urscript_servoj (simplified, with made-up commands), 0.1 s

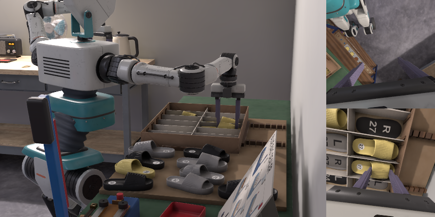R joints 65 88 -61 102 -90 94 -14, 377 -496 63, 0 0 -100, 47 -88 0, 62. L joints -28 131 48 106 128 -91 43, 393 272 250, 0 0 -100, 0 100 0, 128. Torso joints 300. Base. Camera -1180 -1549 626, 72 65 -26, 66 -75 -1
right: servoj([1.1388, 1.5300, -1.0711, 1.7849, -1.5764, 1.6385, -0.2397])
right: rq_move(132)
left: servoj([-0.4843, 2.2917, 0.8458, 1.8450, 2.2306, -1.5933, 0.7479])
left: rq_move(0)
set_torso([0.300])
set_base([0.000, 0.000, 0.0000])

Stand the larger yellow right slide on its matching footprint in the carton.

right: servoj([1.1321, 1.5313, -1.0754, 1.7855, -1.5779, 1.6258, -0.2402])
right: rq_move(104)
